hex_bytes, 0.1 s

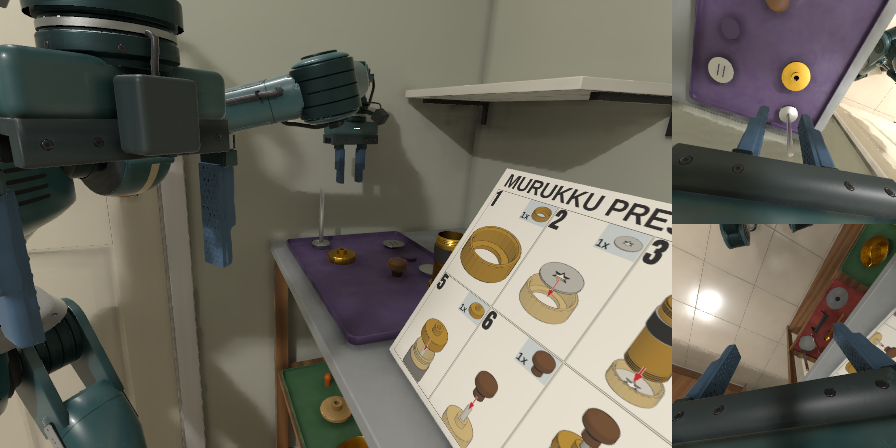R -116 100 213, 0 100 0, 53 0 85, 110. L 35 138 838, 1 100 0, -89 1 -46, 36. Camera 330, 1 28 96, 100 -3 0

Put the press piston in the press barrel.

8008008008008008000006FE84581E7F480875AACD
